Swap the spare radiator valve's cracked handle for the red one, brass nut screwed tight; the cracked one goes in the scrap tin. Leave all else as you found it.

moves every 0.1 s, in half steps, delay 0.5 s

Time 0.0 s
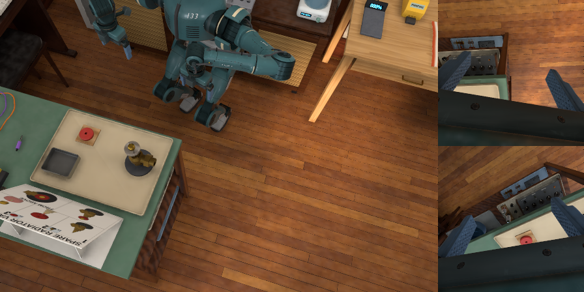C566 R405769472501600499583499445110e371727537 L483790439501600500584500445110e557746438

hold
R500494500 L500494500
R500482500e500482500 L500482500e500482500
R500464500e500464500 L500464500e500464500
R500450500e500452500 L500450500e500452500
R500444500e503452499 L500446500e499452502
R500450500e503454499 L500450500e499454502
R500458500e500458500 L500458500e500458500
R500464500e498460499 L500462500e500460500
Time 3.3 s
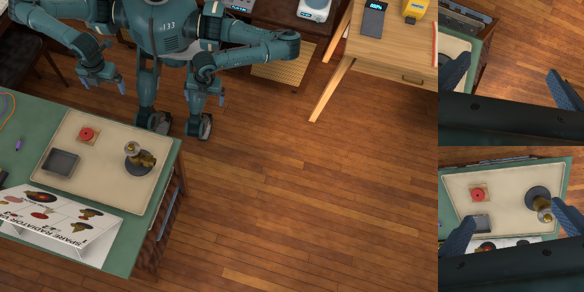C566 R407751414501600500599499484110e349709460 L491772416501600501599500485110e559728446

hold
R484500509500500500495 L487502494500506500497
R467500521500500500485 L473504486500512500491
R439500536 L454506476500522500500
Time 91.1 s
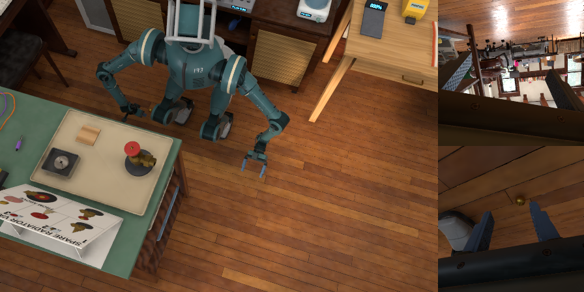C566 R380999533523592533412505547053e355880525 L556971419468536412584468457109e581877456

R516526530499512502496
R527544550499520504500
R532556563498526506500
R538562572498530506500
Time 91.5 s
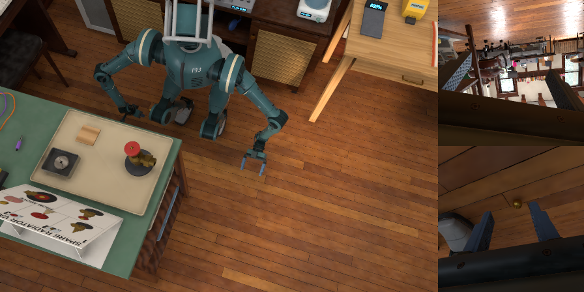C566 R379999532522592533412505547053e354880524 L555971420469536412584468457109e580877456

R536560568498530506496
R529548554498524506500
R517532538499516504500
R509516518
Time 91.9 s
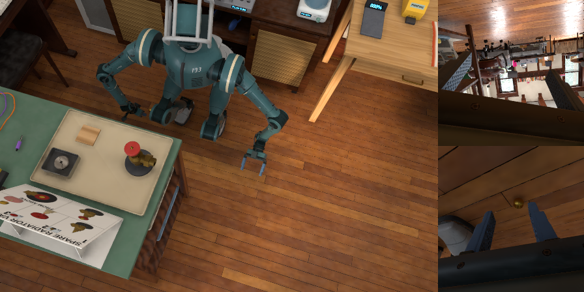C566 R384999542524593529419503558049e360887528 L555971420469536412584468457109e580877456

R503506507499502502500
hold
hold
R500500500
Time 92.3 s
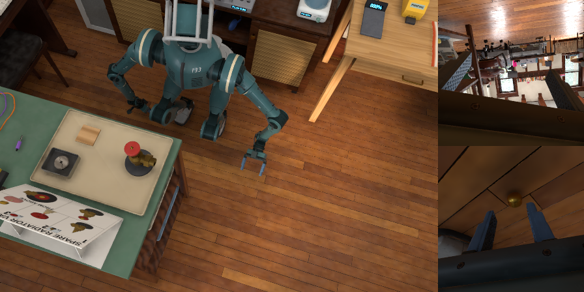C566 R389999554525594524430500571045e369896538 L555971420469536412584468457109e580877456

hold
R500508500500500500497
R500520500
R500528500
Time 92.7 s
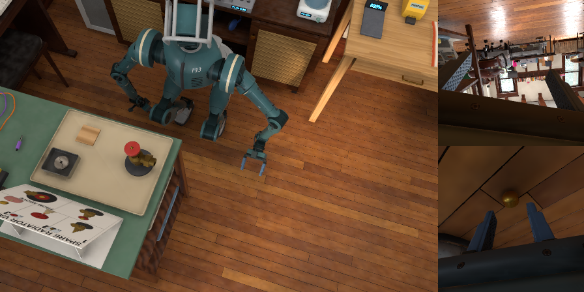C566 R390999555525594524431500572045e370897538 L555971420469536412584468457109e580877456

R500530500
R498528499500500500496
R500526500
R500518500
R502510501
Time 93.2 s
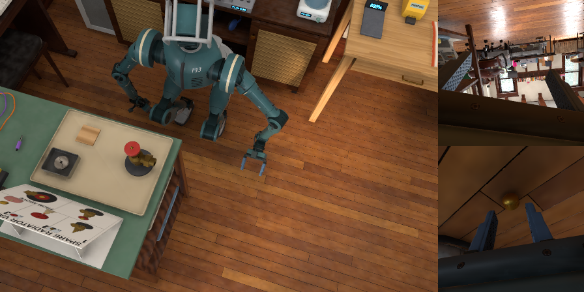C566 R390999555525594524431500572042e375900540 L555971420469536412584468457109e580877456

hold
hold
R498500499500500500479
hold
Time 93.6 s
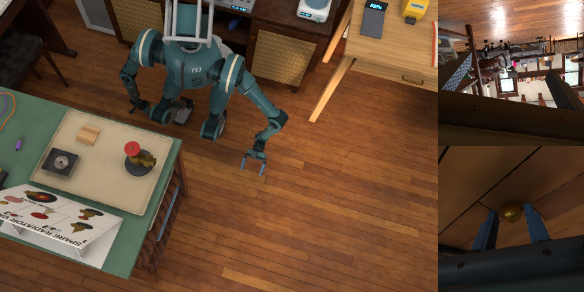C566 R390999555525594524431500572038e385905540 L555971420469536412584468457109e580877456

hold
hold
hold
hold
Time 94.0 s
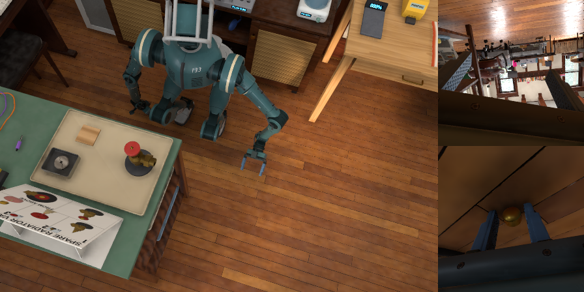C566 R390999555525594524431500572038e386906540 L555971420469536412584468457109e580877456

hold
R500500500500500500490
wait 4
R500498500 L500498500
R500492500e497492501 L500492500e500492500
R500484500e500484500 L500484500e500484500
R500476500e501476498 L500476500e499476502
R502468501e501468498 L500470500e499470502
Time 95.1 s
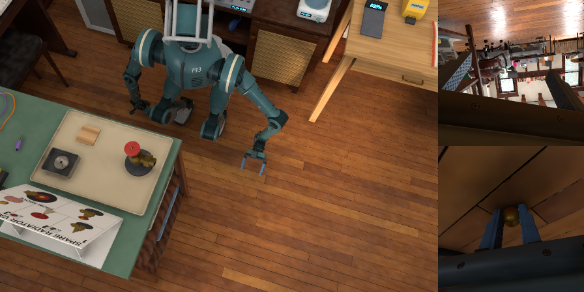C566 R390999555525594524431500572023e386906540 L555971420469536412584468457109e580877456

R501460498e500460500 L500462500e498462499
R500452500e492452502 L500454500e500454500
R500446500e479444503 L500448500e506448499
R498446499e476444503 L500448500e506448499
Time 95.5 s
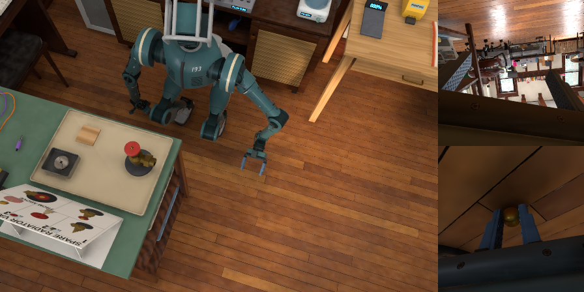C566 R390999555525594524431500572023e385903540 L555968420469536412584468457109e580874456

R500450500e484450502 L500450500e503452499
R500456500e496454499 L500456500e500456500
R500458500e500456500 L500458500e500458500
R500460500e504460501 L498460499e497460501
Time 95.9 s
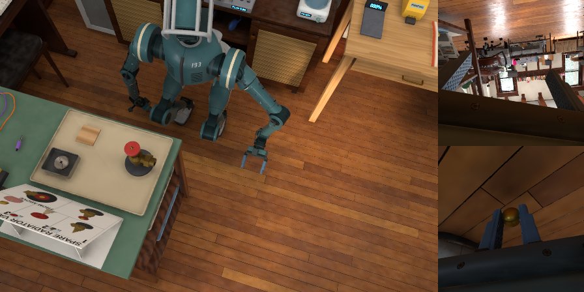C566 R389999555525594524431500572023e383893540 L555958420469536412584468457109e581864456

R500458500e500458500 L500458500e500458500
R503458499e501458498 L500460500e500460500
R500456500e497456501 L500456500e500458500
R500458500e502458501 L500458500e500458500
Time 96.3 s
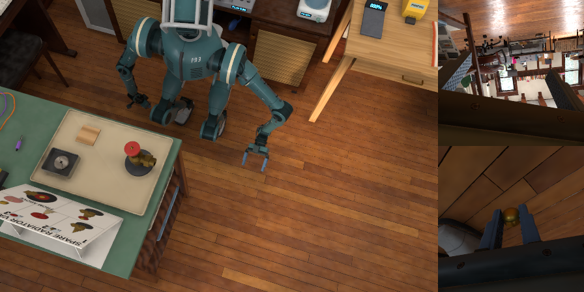C566 R390999555525594524431500572023e381883541 L555948420469536412584468457109e581855456

R500460500e503458499 L500458500e500458500
R500460500e503460499 L500460500e499460502
R500456500e496456499 L500456500e500458500
R500456500e497456501 L500458500e500458500
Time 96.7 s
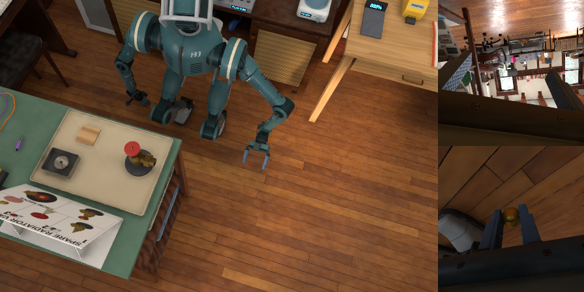C566 R390999555525594524431500572023e381874541 L555938420469536412584468457109e581846456

R500458500e500458500 L500458500e500458500
R500460500e504460501 L500460500e497460501
R500456500e498456499 L500458500e500458500
R500458500e501458498 L498458499e500458500
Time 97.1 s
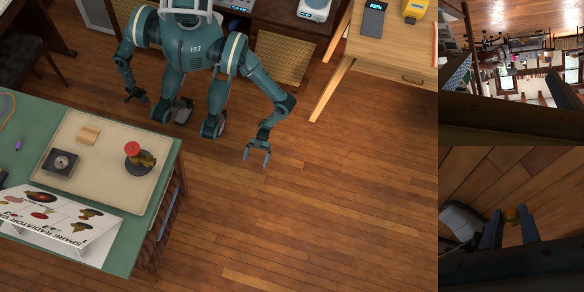C566 R390990555525594524431500572023e381865541 L555929420469536412584468457109e581837456

R498456499e497456501 L500456500e500456500
R500460500e504460501 L500460500e498460499
R500458500e500458500 L500458500e500458500
R502458501e500458500 L500458500e500458500
